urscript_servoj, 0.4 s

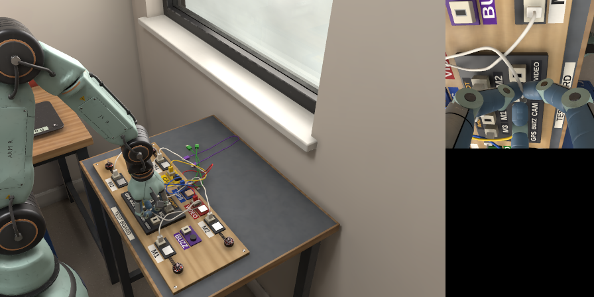R joints 22 1 141 15 25 -161, 274 -103 78, 9 1 -100, -60 80 -5, 9, tips 0 -5 144, 7 7 144, -20 12 147. Torso joints 227. Base. Camera -279 -744 934, 64 46 -61, 58 -81 0
servoj([0.3755, 0.0195, 2.4569, 0.2596, 0.4361, -2.8182])
rq_move(238)
set_thumb([0.000, -0.005, 0.144])
set_index([0.007, 0.007, 0.144])
set_middle([-0.020, 0.012, 0.147])
set_torso([0.227])
set_base([0.000, 0.000, 0.0000])

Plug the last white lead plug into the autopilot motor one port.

servoj([0.3941, 0.0651, 2.4101, 0.3729, 0.5022, -2.8337])
rq_move(255)
set_thumb([0.000, 0.002, 0.140])
set_index([0.003, 0.001, 0.141])
set_middle([-0.020, 0.012, 0.146])
